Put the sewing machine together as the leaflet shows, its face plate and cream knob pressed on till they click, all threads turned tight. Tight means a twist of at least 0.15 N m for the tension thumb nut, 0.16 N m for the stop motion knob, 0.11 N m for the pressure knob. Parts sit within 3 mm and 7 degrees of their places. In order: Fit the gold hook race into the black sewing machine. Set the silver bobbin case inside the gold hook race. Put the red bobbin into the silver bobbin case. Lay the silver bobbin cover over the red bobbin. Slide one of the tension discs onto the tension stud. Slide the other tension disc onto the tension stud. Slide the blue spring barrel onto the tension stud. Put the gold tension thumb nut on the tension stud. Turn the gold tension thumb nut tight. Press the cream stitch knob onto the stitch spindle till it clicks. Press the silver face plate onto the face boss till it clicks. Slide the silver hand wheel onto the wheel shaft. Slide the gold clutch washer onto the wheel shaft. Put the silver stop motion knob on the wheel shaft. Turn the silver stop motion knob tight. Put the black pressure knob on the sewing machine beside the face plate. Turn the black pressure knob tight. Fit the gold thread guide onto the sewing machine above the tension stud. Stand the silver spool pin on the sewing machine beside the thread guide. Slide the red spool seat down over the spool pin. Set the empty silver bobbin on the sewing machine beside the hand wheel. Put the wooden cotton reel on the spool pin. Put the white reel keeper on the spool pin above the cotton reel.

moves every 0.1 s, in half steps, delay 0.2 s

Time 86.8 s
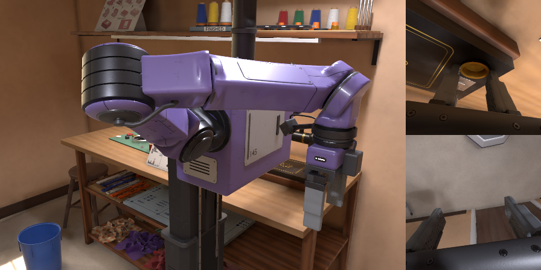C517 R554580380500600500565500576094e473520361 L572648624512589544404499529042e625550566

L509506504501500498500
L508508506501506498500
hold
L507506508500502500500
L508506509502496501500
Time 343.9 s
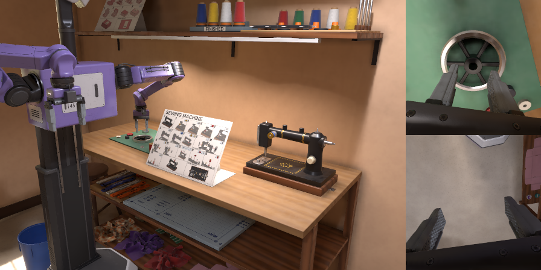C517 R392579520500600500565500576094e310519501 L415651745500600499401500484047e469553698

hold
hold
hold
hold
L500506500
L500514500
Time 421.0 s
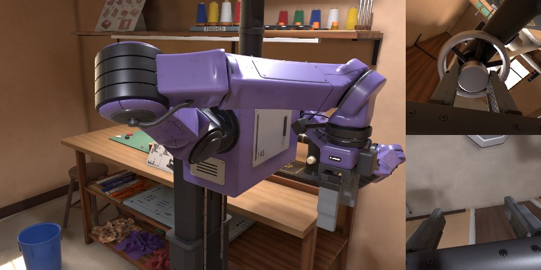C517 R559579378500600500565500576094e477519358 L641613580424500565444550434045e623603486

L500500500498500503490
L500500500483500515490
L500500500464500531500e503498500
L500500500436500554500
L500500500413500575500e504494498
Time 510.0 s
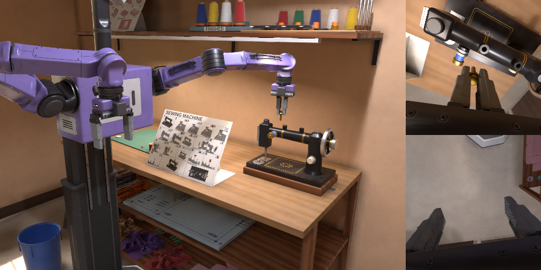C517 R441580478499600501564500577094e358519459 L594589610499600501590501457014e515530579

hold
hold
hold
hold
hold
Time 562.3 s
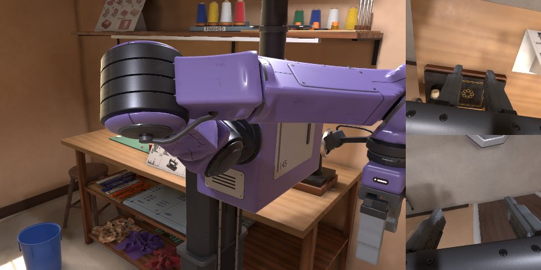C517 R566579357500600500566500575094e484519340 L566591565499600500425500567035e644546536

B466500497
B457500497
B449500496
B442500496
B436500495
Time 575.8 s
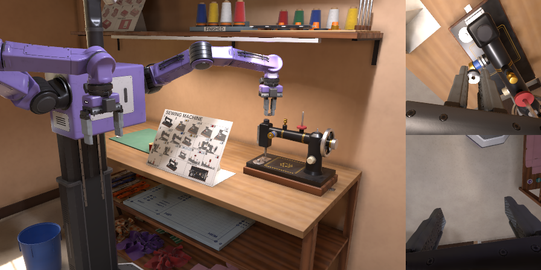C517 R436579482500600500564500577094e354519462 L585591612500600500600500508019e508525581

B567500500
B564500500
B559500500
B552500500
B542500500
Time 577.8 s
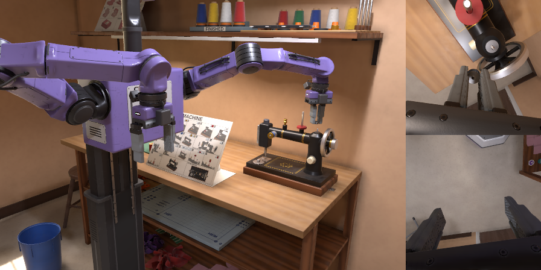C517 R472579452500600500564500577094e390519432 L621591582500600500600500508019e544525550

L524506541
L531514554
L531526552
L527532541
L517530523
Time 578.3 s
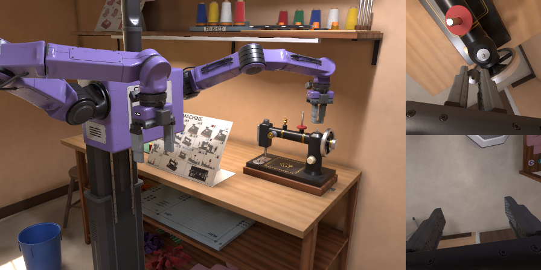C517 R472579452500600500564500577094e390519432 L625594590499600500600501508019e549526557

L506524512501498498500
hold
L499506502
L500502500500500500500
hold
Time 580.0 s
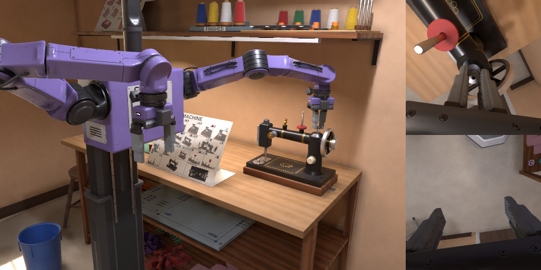C517 R472579452500600500564500577094e390519432 L627600592500600500600500509018e551531559

L500514500
L500514500
L500512500
L500508500
hold
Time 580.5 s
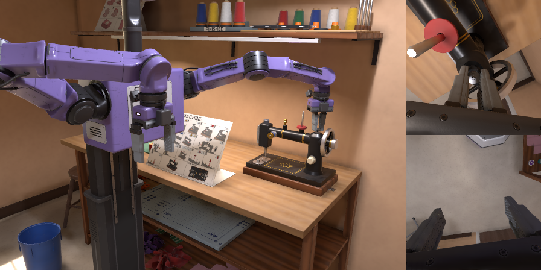C517 R472579452500600500564500577094e390519432 L627603592500600500600500508018e552532559

hold
hold
L499500502500500500515
hold
hold
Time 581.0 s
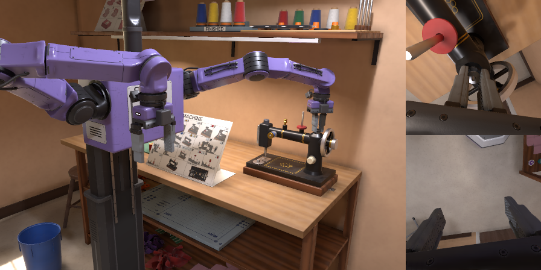C517 R472579452500600500564500577094e390519432 L627603592500600500600500508033e552532559

L500500500
L500498500
L500490500
L499478502
L500462513501496498500
L498450532501492498500
L501452571501484496500e507482533
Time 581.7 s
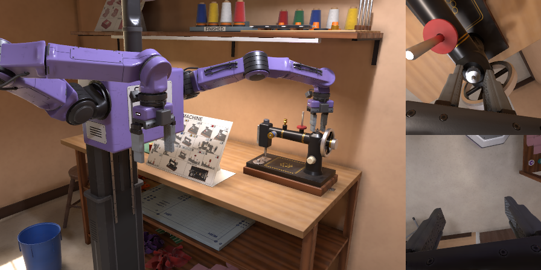C517 R472579452500600500564500577094e390519432 L627601593500600500600500509033e551531559

L502462612502474494500e515490552
L498476650502466494500e522498570
L493486671503460492500e524500581
L480496681503458492500e523504585
L468502680505456494500e518506585
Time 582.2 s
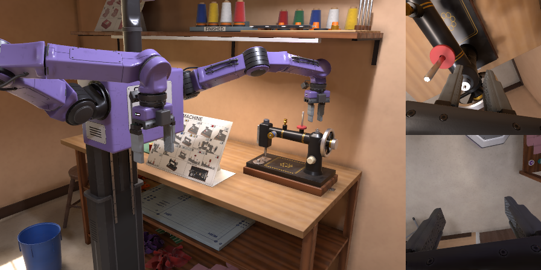C517 R472579452500600500564500577094e390519432 L627594610503600502597497523033e554528569

L453506676504458495500e514508584
L441508672505458496510e511508581
L429514668504458498500e506510578
L418518664506458499512e504512574
L405524657504458501500e501514571
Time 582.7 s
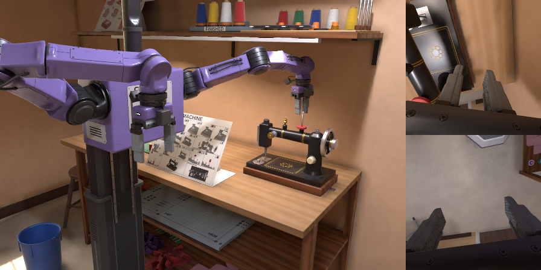C517 R472579452500600500564500577094e390519432 L620594644505600505587493549044e557530585

L396528649506458502500e499516567
L385532641506458502500e497516566
L375534634505458504500e496520565
L364536625505460506500e493520562
L356540616504460508500e493526562
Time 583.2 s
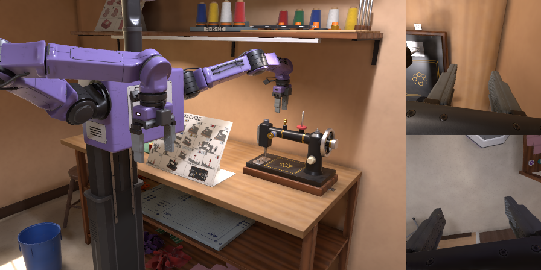C517 R472579452500600500564500577094e390519432 L598600677502600509568492573051e557532599

L349544606504462508500
L342544598504460511500
L334546585504462511500
L329546575503462512500e485530556
L326548563503464512500
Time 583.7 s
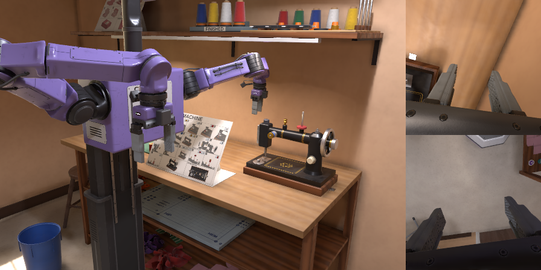C517 R472579452500600500564500577094e390519432 L569608698494599511546493588051e555537612

L325546555503466515500
L323546543502468517500
L320544534501468518500
L316544523501468518500
L315542515501468518500
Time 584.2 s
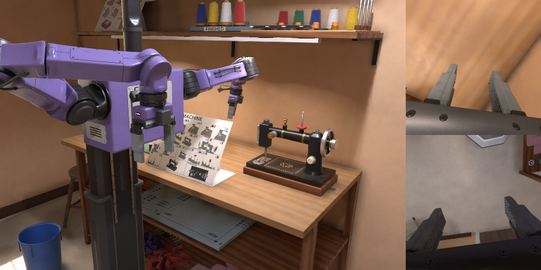C517 R472579452500600500564500577094e390519432 L539617708483598510527495596051e551542622

L312540505500470520500
L311538497500470520500
L310536488499472522500
L310534478497472523500
L311530471497474523500
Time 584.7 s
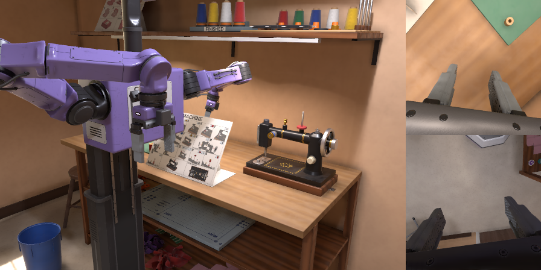C517 R472579452500600500564500577094e390519432 L503625710469595505507497600051e545548633

L311526464496474525500
L316520457496476525500
L324516453496476525500
L356512458497482520500
L392510467498486516500
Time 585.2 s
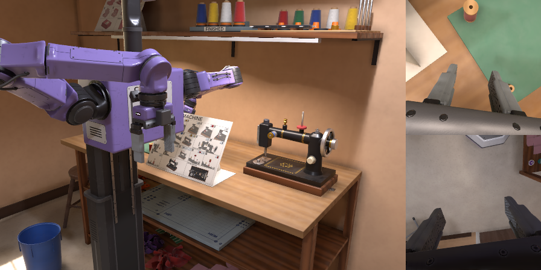C517 R472579452500600500564500577094e390519432 L466630704455589496490500599051e535554643

L436504481
L469502491
hold
L497500498499500502500
hold
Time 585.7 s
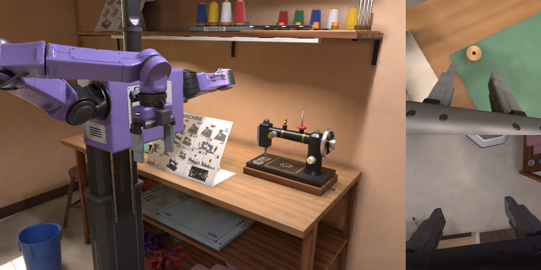C517 R472579452500600500564500577094e390519432 L449632699448585491482499598051e530556646

hold
L494508498
L487516497
L471532495
L459546494500502500500
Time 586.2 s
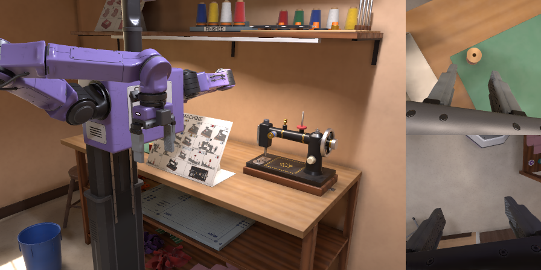C517 R472579452500600500564500577094e390519432 L448633699448585491482500598051e530556647

L448558493
L445560493
L449556491500502500500
L456548492
L466534494
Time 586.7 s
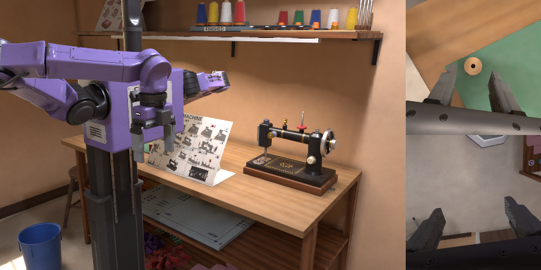C517 R472579452500600500564500577094e390519432 L439643698448585491483500599051e523560651

L476522495
L487512497
hold
hold
hold
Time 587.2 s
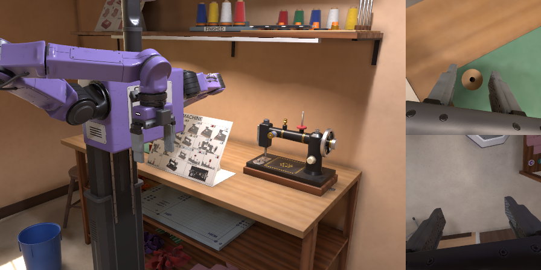C517 R472579452500600500564500577094e390519432 L434648697448585491484500599051e519562653

L500508500
L500516500
L502526501
L500534503
L500540503
L500542500
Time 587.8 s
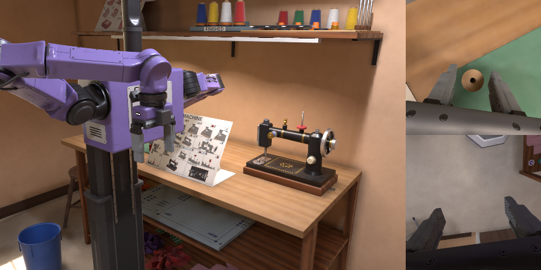C517 R472579452500600500564500577094e390519432 L434651697448585491484500599051e517563653

L500538500
L500530500
L500520500
hold
hold
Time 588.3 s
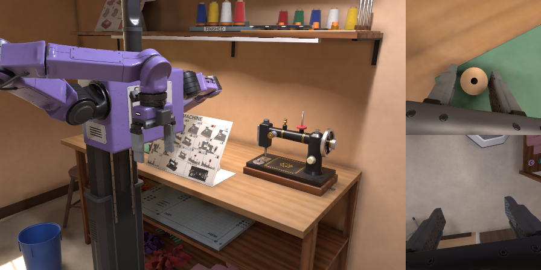C517 R472579452500600500564500577094e390519432 L434658697448585491484500599051e514566654

L500500500500500500460
L500500500500500500460
L500500500500500500460
L500502500500500500490
L500502500500500500490
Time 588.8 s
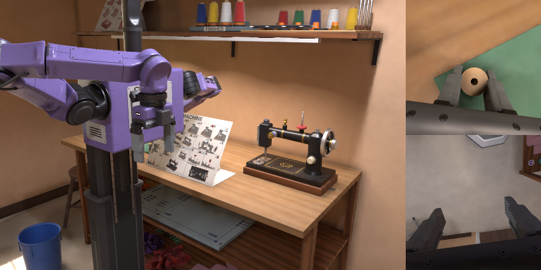C517 R472579452500600500564500577094e390519432 L434658697448585492484500599035e514566654

L500502500500500500490
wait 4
L500496500
L502486501
L502466501
L505444504500502500500
L517422518504504501500
L532404534506508502500
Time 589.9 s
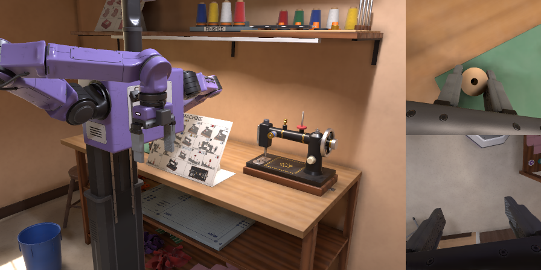C517 R472579452500600500564500577094e390519432 L435654697448585492484500599035e516564653

L557392561510512503500
L578386580512516501500
L596386586513520503500
L608388585513522503500
L622392578513524503500
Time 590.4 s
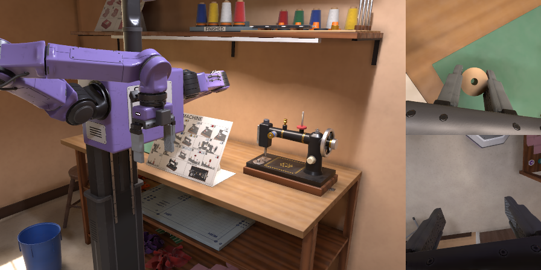C517 R472579452500600500564500577094e390519432 L445634708446584501492493599035e526557649

L631396570512526504500
L639402559510528503500
L646410546508528503500e559478442
L656418534508530503500e560476438
L663424521505530504500
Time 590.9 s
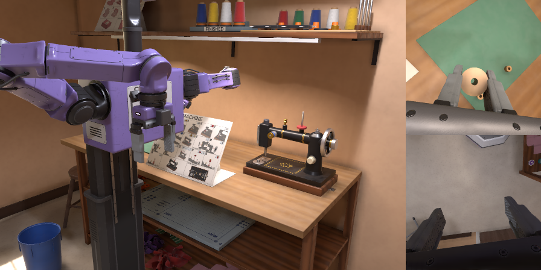C517 R472579452500600500564500577094e390519432 L470614722446582517510486598035e539553639

L668432508504532505500
L672440496502532504500
L676450481499534504500
L677460469498534506500
L677468457495536506500
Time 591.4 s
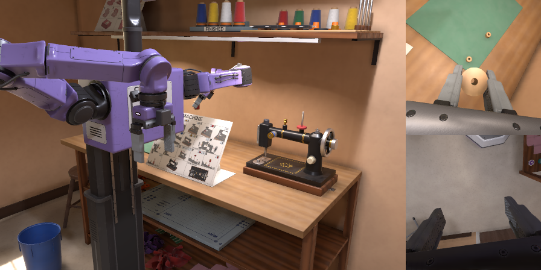C517 R472579452500600500564500577094e390519432 L503601723449580531531484594035e550549625

L674476447495536506500e539490409
L669482433494536505500e535494408
L665488422492534507500e529494406
L660494413492534507500e525496405
L653496406492534507500e519494406
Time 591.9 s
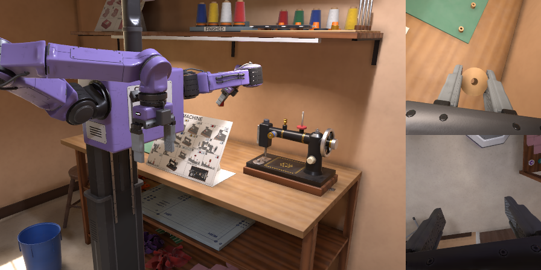C517 R472579452500600500564500577094e390519432 L540596711454579540555489583035e558547607

L646498398491534506500e513490407
L642500390491534506500e507488405
L636498382491534506500e503488407
L630498376491534506500e497488405
L624496368491534506500e493488407
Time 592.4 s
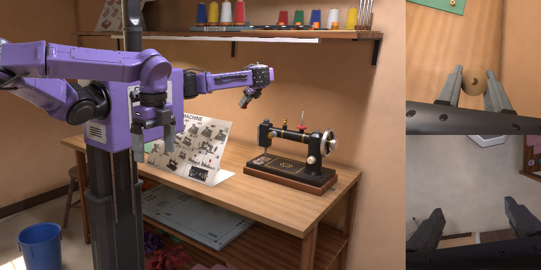C517 R472579452500600500564500577094e390519432 L566596693460580546571495570035e561545589

L619494362489534504500e488488407
L611490356489536504500e482486405
L604484351490536503500e478482407
L596478345493536502500e472476408
L589472341493534502500e467476412
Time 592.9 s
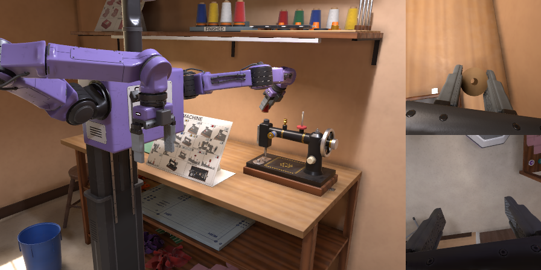C517 R472579452500600500564500577094e390519432 L591594663470582549587502549035e558543570

L582468341493534500500e460478411
L573460339493534500500
L564454340494536498500
L557446340495536496500e447470421
L549440344496534495500
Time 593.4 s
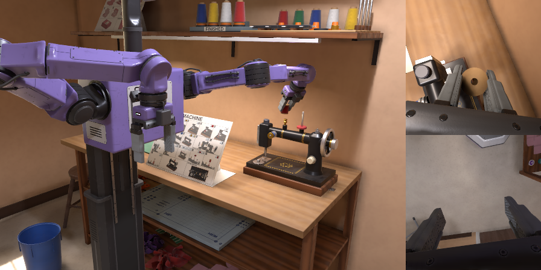C517 R472579452500600500564500577094e390519432 L606587632482584552596503527035e551538553

L540436352499532494500
L531446378499526494500
L521458407500520497500
L511476446
L507488475498506499500
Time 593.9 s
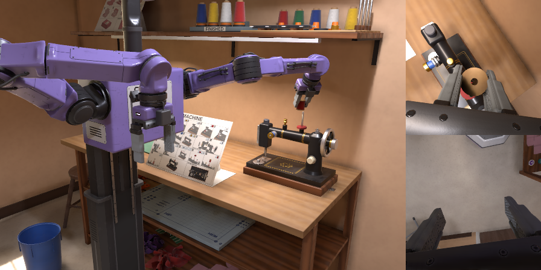C517 R472579452500600500564500577094e390518432 L612577608495584554600500510035e540532541

hold
hold
hold
hold
L499504502
L500508503500498500500
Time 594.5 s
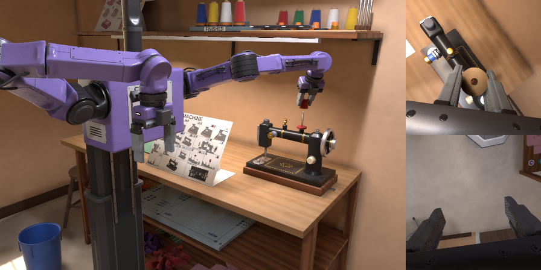C517 R472579452500600500564500577094e390519432 L613576605496585553600500507035e539531540

L501512506
L501514506
Le506514499
hold
hold
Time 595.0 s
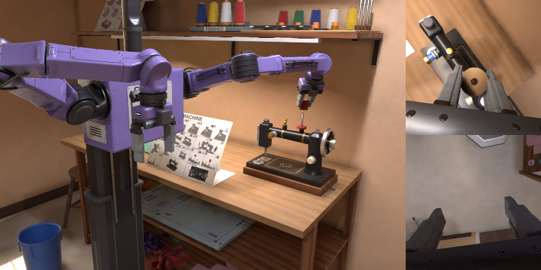C517 R472579452500600500564500577094e390519432 L613578606496585553600500508035e540532540

hold
L500500500
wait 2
L500504500500500503500
L500506500
L502510501
L502510501
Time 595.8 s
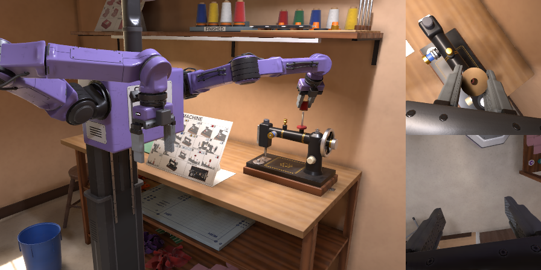C517 R472579452500600500564500577094e390519432 L613578606495585553600501508035e540534540

L502510501
L500510500
L498510499
L498510499
L500510500
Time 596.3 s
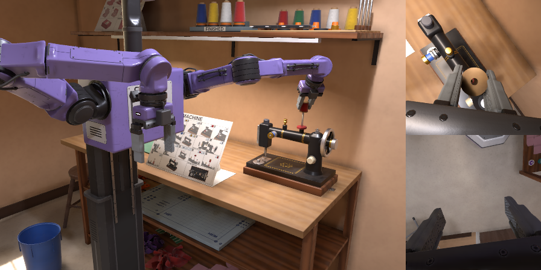C517 R472579452500600500564500577094e390519432 L613580606495585553600501508035e541534540

L500512500
L500514500
L499514502
L499514502
L499514502
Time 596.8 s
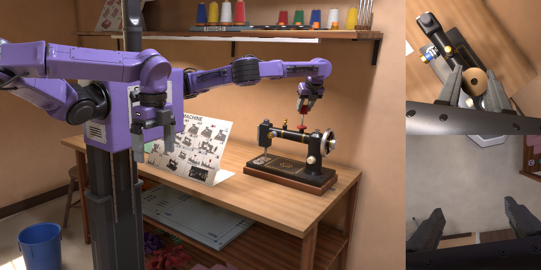C517 R472579452500600500564500577094e390519432 L613583606495585553600501508035e541535540

L500516500
L500516500
L500516500
L500514500
L498514499
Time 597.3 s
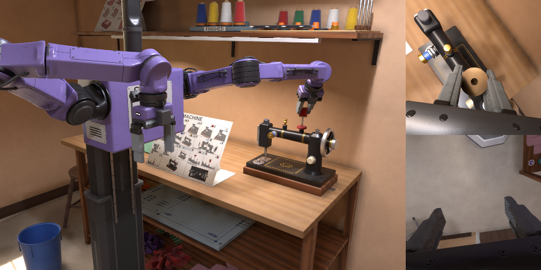C517 R472579452500600500564500577094e390519432 L613586606495585553600501508035e541536540

L498514499
L498514499
L500514500
L500514500
L500516500
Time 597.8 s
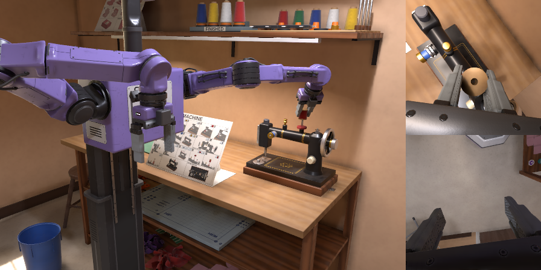C517 R472579452500600500564500577094e390519432 L613589606495585553600501508035e541538539

L500516500
L500516500
L500514500
L499514502
L499514502
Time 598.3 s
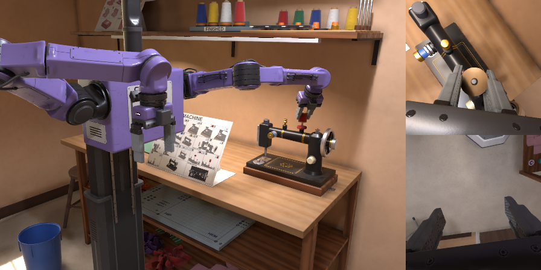C517 R472579452500600500564500577094e390519432 L613591606495585553600501508035e541539539

L500514500e498512496
L500514500e498512496
L500514500e500512497
L500514500e501510498
L500514500
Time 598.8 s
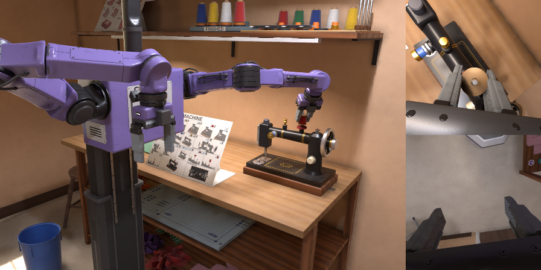C517 R472579452500600500564500577094e390519432 L613595606495585553600501508035e541541539

hold
hold
hold
L499500502500500500513
hold
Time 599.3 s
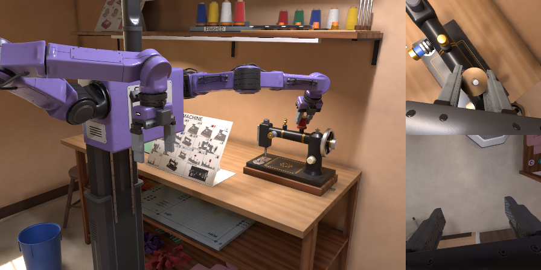C517 R472579452500600500564500577094e390518432 L613596606495585553600501508035e542542539

L500500500
L500500500
L500500497
L500496490
L500492480
L502486461
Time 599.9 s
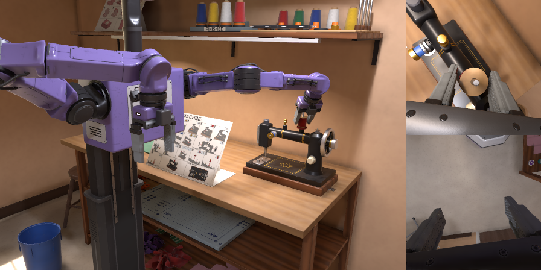C517 R472579452500600500564500577094e390518432 L613596605495585553600501508048e541542539

L503478444
L503462440503502502500
L502442448506502505500e483482489
L498410486517504511500e494486498
L496384525529506517497
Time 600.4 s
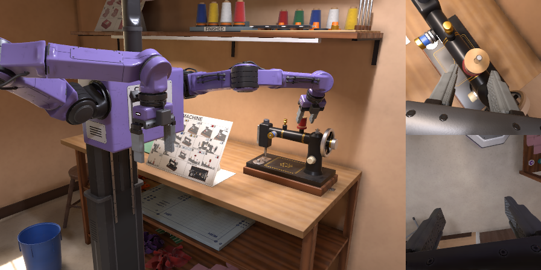C517 R472579452500600500564500577094e390518432 L614591597495584554600502507048e539539537

L494384564541508526500
L492404590546508532500
L485446612544502531500
L479484630536492525500e540542536
L470510648523478515500e548540552
